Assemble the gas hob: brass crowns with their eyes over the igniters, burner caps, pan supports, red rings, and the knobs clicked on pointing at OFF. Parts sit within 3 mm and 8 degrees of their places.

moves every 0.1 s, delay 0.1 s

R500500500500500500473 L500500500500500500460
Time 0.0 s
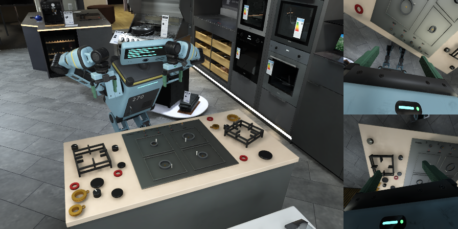C530 R409653579500600500576501564110e343621611 L502655621501600501423501436110e540631679

R498502498500501500500 L503502500500498500460
R494504496500503500500 L507505500499496499460e504498506
R487509491500507500500 L514510500498492498466e507495512
R480515486500512500500 L521514500498488498500e512498515
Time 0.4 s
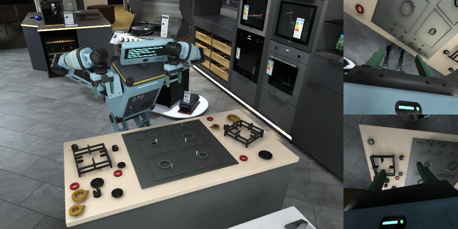C530 R407654577500600499579501562083e342622611 L504657621502600500426501433074e541631680

R475521482500515500500 L527518500497485498500e516503515
R473525481500517500500 L530521500497483497500
R472528481500518500500 L531522500497483496500
R473530481500518501500e484523500 L530522500498483496500
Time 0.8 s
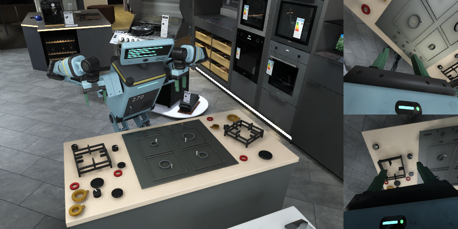C530 R398662571500600500589500545083e336630610 L514664621505600497441501419062e547632686

R475534482500518501500e488511507 L530522500498482496500
R477536484500517500500e491503512 L531522500498483496500
R478538485500517500500e491505510 L531522501498483495500
R478541486500518501500 L530523501498483495500
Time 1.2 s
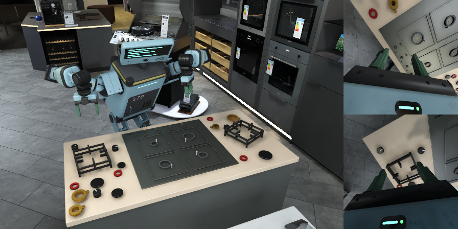C530 R386678562500600500599499516083e330637612 L529675621513599496467501406062e553635691

R480543487500517501500 L530522499499483495500
R483544489500516500500 L531523500500483496500
R487539491500514500500 L530524500499483496500
R491530494499511500500 L530524500499482495500
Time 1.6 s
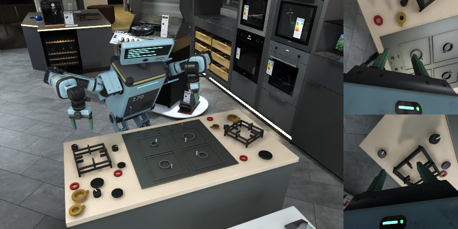C530 R378697556500600501600500491083e327640614 L542685621521598499493501400062e557639693

R495519497499507500500 L530523500500483495500
R497512498500504500500 L531524501501483495500
R499506499 L530524501501483495500
L530525500501483495500
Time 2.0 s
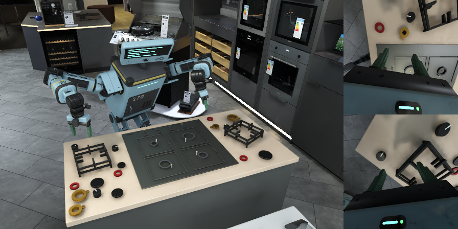C530 R376705555501600500598499482083e326642613 L554694621527596505516500401062e559644693

L527522500501485496500e500508494
L523519500501487497500
L515512500500491497500
L508507500500496498500
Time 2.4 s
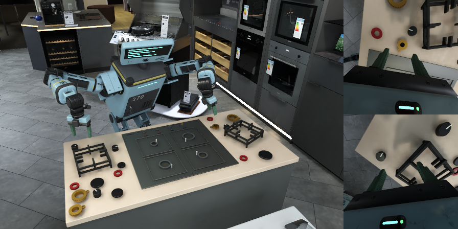C530 R376705555501600500598500482083e326642613 L566704622530594514540501408062e559648690

hold
L501501500500499500500
L500500500
hold
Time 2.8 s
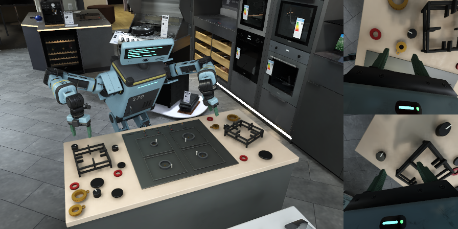C530 R376705555501600500598500482083e326642613 L568706622531594515543500410062e559649690

hold
Re498506499
Re494516497
Re493523495
R500500499e494524494
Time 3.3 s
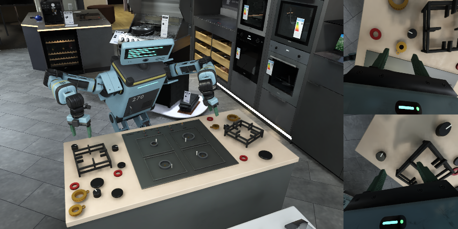C530 R376705555500600500598500481083e325645613 L568706622531594515543500410062e559649690

Re495523494
Re496521495
R501500500e497520495
Re498519495
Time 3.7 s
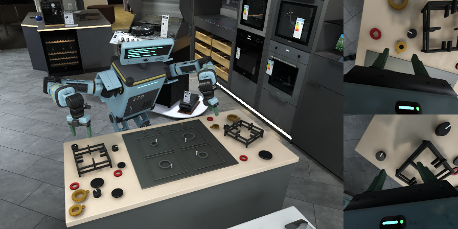C530 R375705555501600500598499481083e323655611 L567706622531594515543500409062e559649690

Re499517495
Re499516496
R500500500500500501500e500516495
Re500516495
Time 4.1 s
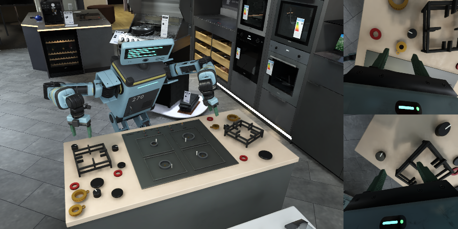C530 R376705555501600500598499481083e322662609 L567706622531594515543500409062e559649690

Re500514496
Re501513496
R500500500
hold
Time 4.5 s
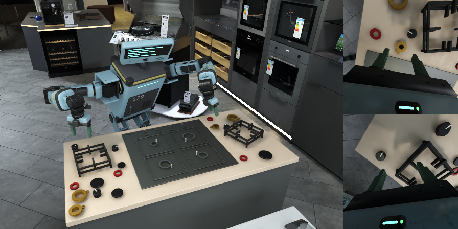C530 R376705555500600500598500481083e322669607 L567706622531594515543500410062e559649690

hold
hold
hold
B502496504
B506489512
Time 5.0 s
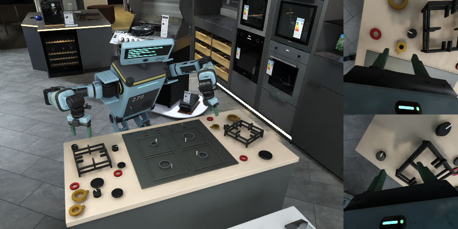C530 R376705555500600500598500481083e322669606 L567706622531594515543500409062e559649690

R500501498 B511482521
B515475528
R500501498500500500500 B518471533
B519469535
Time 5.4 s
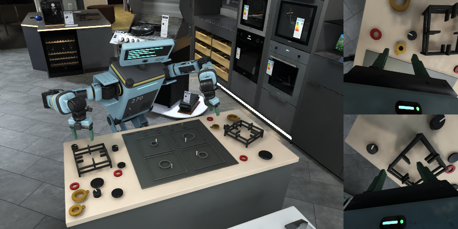C530 R381705544500600500599500487083e325669593 L569706622530594516548500412062e557649689

B518470534
B516473531
B514479525
B509486517
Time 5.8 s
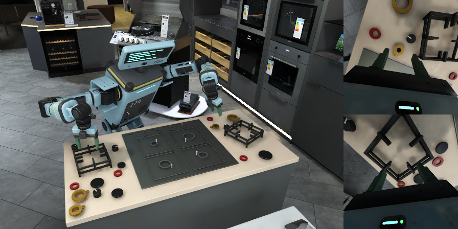C530 R393705525500600500600500497083e332669568 L572706621528594519556500417062e553649688

B504494508
hold
hold
hold
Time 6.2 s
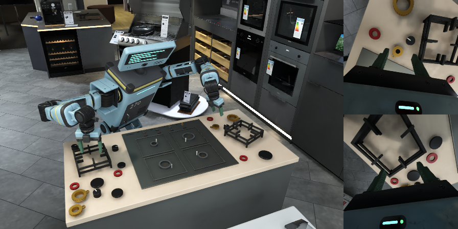C530 R398705520500600500600500500083e336669560 L573706622528594520559500419062e552649687

hold
hold
R500500500
hold
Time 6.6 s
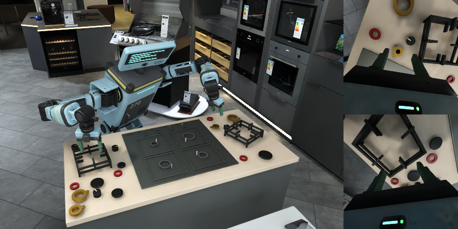C530 R398705520500600500600500500083e335669561 L573706622528594520559500419062e552649687

hold
R500502495500502500500 L500505500
R499504488500506500500 L499512500
R498507479500510500500 L499523500
R497510471500514500500 L499531500
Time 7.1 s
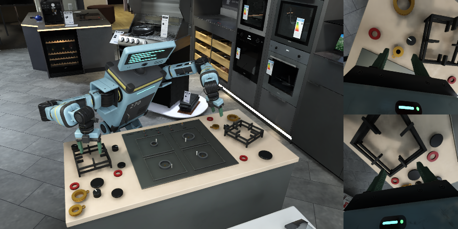C530 R397706518500600500600500496083e336669560 L573708622528594520559500419062e553650687

R497512465500517500500 L499532500
R497512463499518500500 L500525500
R496513462499518501500 L500518500
R496514462500518501500 L499512500
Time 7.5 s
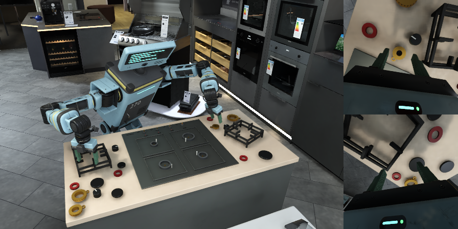C530 R396710504500600500596500473083e341671555 L573720622528594520559500419062e554656686

R497515463499518500500 L499506500
R497515463499518500500 L500502500
R497515463499518500500
R497515463499518500500
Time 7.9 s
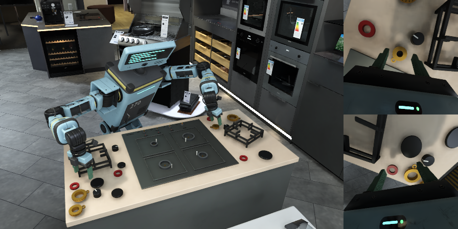C530 R395716489500600501587500451083e349674548 L573724622528594520559500419062e555658686

R497513468499515501500
R498510475499512501500
R499507482499508500500 L500500500
R499504489499505500500
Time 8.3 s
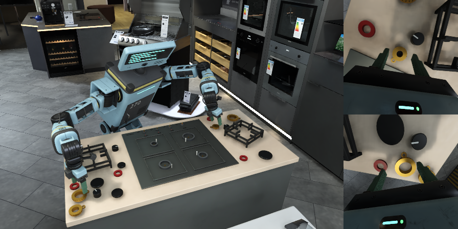C530 R394723474500600501571501429083e360677542 L573724622528594520559500419062e555658686

R499502494
R500500498500501500500
R500500499
hold
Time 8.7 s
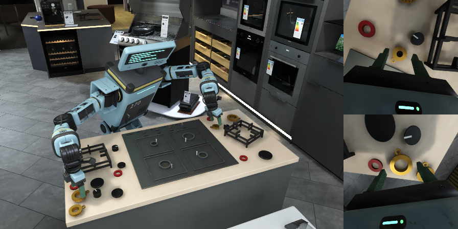C530 R393724470500600500567500426083e363678540 L573724622528594520559500419062e555658686

hold
hold
R500506500499501500500
R499513499
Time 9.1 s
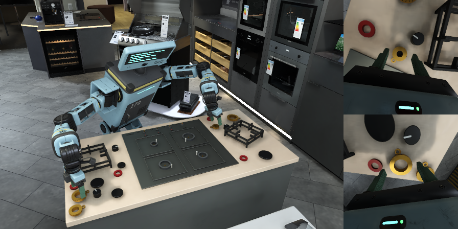C530 R393724470500600500567500426083e363678540 L573724622528594520559500419062e555658686

R499516500500501500500
R500514500
R500509500
R500504500
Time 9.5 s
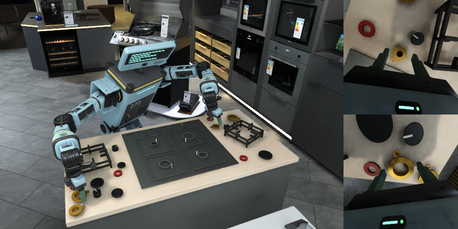C530 R393730470500600500566500425083e362679540 L573724622528594520559500419062e555658686

R500501500
hold
R500500500500500500470
hold
hold
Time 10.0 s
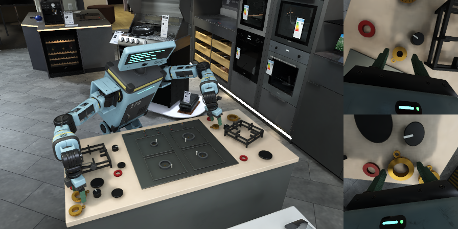C530 R393731470500600500566500425079e362680540 L573724622528594520559500419062e555658686

hold
hold
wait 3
R500494500
R503486501500501500500
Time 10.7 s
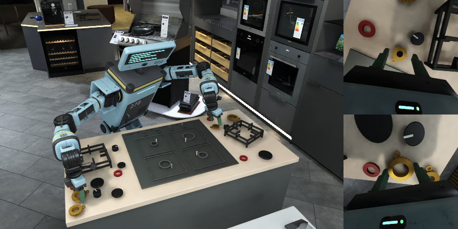C530 R393731470500600500566500425066e362680540 L573724622528594520559500419062e555658686

R513477507500504500500
R524473514500508500500
R536479520500512500500
R545489525500515500500e505497497
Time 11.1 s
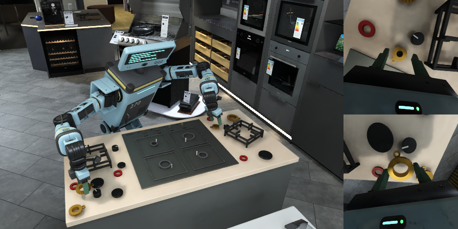C530 R400721474500600499559500419066e362678540 L573724622528594520559500419062e555658686

R549494527500516500500
R548494527500517499500
R549495528500517499500
R548495528500517500500
